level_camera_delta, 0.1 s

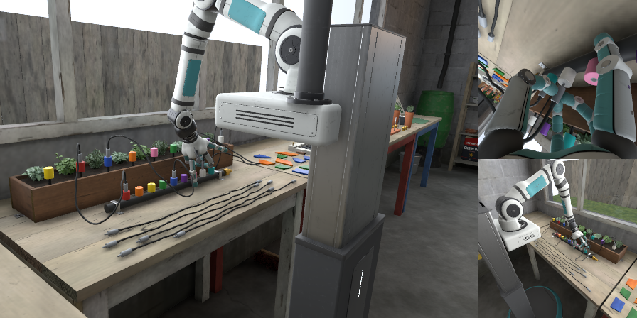R -116 385 1336, 31 81 49, -78 -9 63, 9, tips 0 -12 132, 89 -29 146, 6 11 132, -7 10 132, -100 -32 140. Base. Camera 455, 1 25 97, 100 -5 0

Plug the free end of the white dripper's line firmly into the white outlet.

R499502498497500502491t500507495i500500500m498494496r503495496l500500500 B500500500
